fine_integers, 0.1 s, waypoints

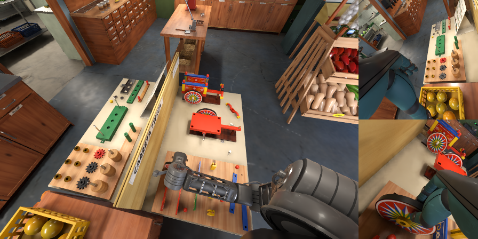R 365 -209 989, 0 1 -100, 51 -86 -1, 6, tips 15 33 124, 20 54 125, 5 55 125, -12 55 122. L 420 401 1453, 0 0 -100, -88 47 0, 96, tips 15 12 123, 21 -106 124, 4 -106 125, -13 -107 122. Base. Head -48 55. Camera 209 -54 1714, 39 -43 -81, -74 -67 0
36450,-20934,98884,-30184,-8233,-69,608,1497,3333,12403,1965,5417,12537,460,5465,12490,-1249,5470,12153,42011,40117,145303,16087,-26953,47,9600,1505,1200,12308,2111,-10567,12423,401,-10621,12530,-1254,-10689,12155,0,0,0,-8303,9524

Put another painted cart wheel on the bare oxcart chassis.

36428,-20931,99009,-30255,-8234,24,0,2011,7234,10356,1865,3017,11337,460,4165,11890,-1177,4907,11950,41993,40089,145295,16129,-26896,13,9600,1502,1198,12309,2112,-10566,12424,401,-10619,12530,-1256,-10688,12155,-2,3,-13,-8202,9546
